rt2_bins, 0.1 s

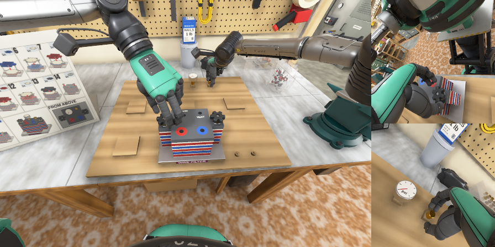R 696 -78 37, 4 0 -100, 99 11 4, 32, tips 15 23 124, 24 70 125, 7 70 125, -10 40 66, -21 39 60. L 355 72 150, 4 -7 -100, 70 72 -2, 46, tips 15 -17 124, 24 -77 125, 6 -77 125, -10 -41 64, -22 -41 57. Base. Head 3 44. Camera 116 4 393, 66 4 -75, 5 -100 0

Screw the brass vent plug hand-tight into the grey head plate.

0 128 128 128 128 128 128 171 128 128 128 128 128 128 128 128 128 128 128 128 128 128 128 128 128 129 127 127 168 134 128 128 128 128 128 128 128 128 128 128 128 128 129 130 128 128 128 128 128 128
